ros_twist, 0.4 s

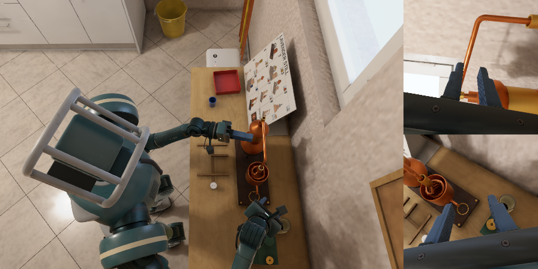R 490 -207 279, 58 33 -74, 49 -87 0, 52. L 507 49 300, 85 -52 8, 14 9 -99, 23. Base. Camera 225 -287 1233, 11 39 -91, 96 -29 -1

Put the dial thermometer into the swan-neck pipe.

right_twist: {linear: {x: -0.084, y: 0.092, z: -0.130}, angular: {x: 0.03, y: -0.03, z: 0.30}}
right_gripper: {position: 0.057}
left_twist: {linear: {x: -0.002, y: 0.123, z: -0.012}, angular: {x: -0.29, y: 0.60, z: 0.14}}
left_gripper: {position: 0.023}
cmd_vel: {linear: {x: 0.000, y: 0.000}, angular: {z: 0.000}}
